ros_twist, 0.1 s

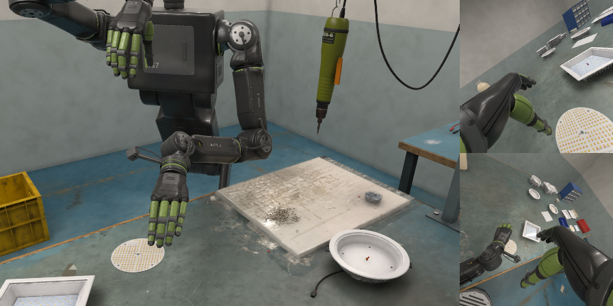R 424 45 406, 0 0 -100, 100 0 0, 96, tips 15 -12 123, 21 106 124, 4 106 125, -13 107 122, -28 104 102. L 592 124 88, 47 -1 -88, -86 -23 -46, 96, tips 15 12 123, 21 -106 124, 4 -106 125, -13 -107 122, -28 -104 102. Camera 1238 382 591, -90 -15 -41, -17 99 2

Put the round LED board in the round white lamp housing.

right_twist: {linear: {x: 0.000, y: -0.005, z: 0.000}, angular: {x: 0.00, y: 0.00, z: 0.00}}
right_gripper: {position: 0.096}
right_thumb: {thumb_x: 0.000, thumb_y: 0.000, thumb_z: 0.000}
right_index: {index_x: 0.000, index_y: 0.000, index_z: 0.000}
right_middle: {middle_x: 0.000, middle_y: 0.000, middle_z: 0.000}
right_ring: {ring_x: 0.000, ring_y: 0.000, ring_z: 0.000}
right_little: {little_x: 0.000, little_y: 0.000, little_z: 0.000}
left_twist: {linear: {x: 0.054, y: -0.147, z: -0.048}, angular: {x: 0.37, y: 0.02, z: 0.03}}
left_gripper: {position: 0.096}
left_thumb: {thumb_x: 0.000, thumb_y: 0.000, thumb_z: 0.000}
left_index: {index_x: 0.000, index_y: 0.000, index_z: 0.000}
left_middle: {middle_x: 0.000, middle_y: 0.000, middle_z: 0.000}
left_ring: {ring_x: 0.000, ring_y: 0.000, ring_z: 0.000}
left_little: {little_x: 0.000, little_y: 0.000, little_z: 0.000}
